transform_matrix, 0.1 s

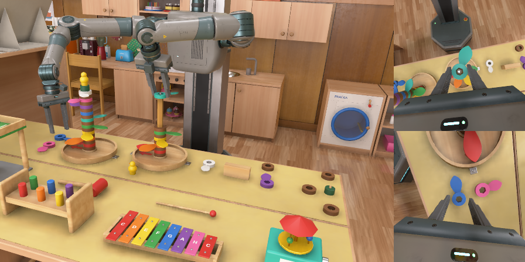R 636 -414 50, 4 13 -99, 96 -28 0, 59. L 589 92 287, -42 -1 -91, -4 100 1, 48. Base. Camera 1710 724 639, -86 -36 -37, -40 91 4
right matrix: 0.273 0.961 0.036 0.636 0.952 -0.276 0.133 -0.414 0.138 -0.002 -0.990 0.050; gripper: 0.059
left matrix: -0.907 -0.043 -0.420 0.589 -0.041 0.999 -0.013 0.092 0.420 0.006 -0.907 0.287; gripper: 0.048
base: 0.000 0.000 0.000

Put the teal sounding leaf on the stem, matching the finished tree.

right matrix: 0.274 0.961 0.036 0.636 0.952 -0.276 0.133 -0.414 0.138 -0.002 -0.990 0.050
left matrix: -0.906 -0.043 -0.420 0.589 -0.041 0.999 -0.013 0.091 0.420 0.005 -0.907 0.254; gripper: 0.039
